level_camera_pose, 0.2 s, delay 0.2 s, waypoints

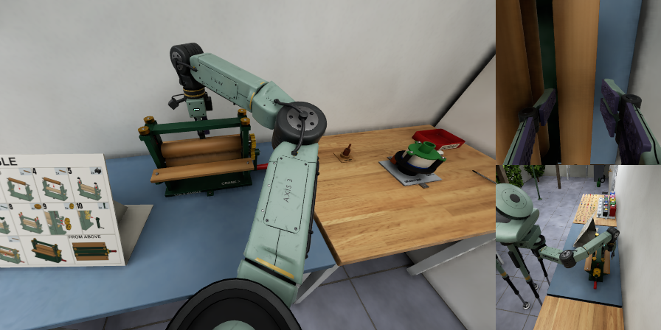R -164 355 541, -1 100 0, -19 0 98, 57. Base. Camera 514, 0 68 73, 100 0 0
R459589385499600500481500598057 B500500500

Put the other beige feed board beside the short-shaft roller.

R457570389500600501481499598080
